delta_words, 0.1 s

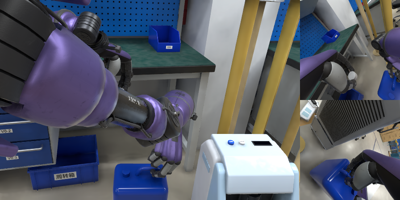R 77 842 940, -46 87 15, 17 25 -95, 13, tips 27 61 217, 41 103 220, 11 99 218, -18 75 98, -39 73 89. L -115 496 1063, 1 100 2, -47 2 -88, 33, tips 26 -51 217, 42 -112 220, 11 -110 218, -18 -75 98, -39 -73 89. Camera 1249, 3 46 89, 100 -6 0

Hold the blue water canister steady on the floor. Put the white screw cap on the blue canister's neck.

R down 3 tipaway 0 close 13t502532488i496482493m499488494r500500500l501500500 L left 6 down 50 near 26 tipnear 1 ccw 2 tipleft 1 close 15t505465489i496521493m500513495r500499499l501501500
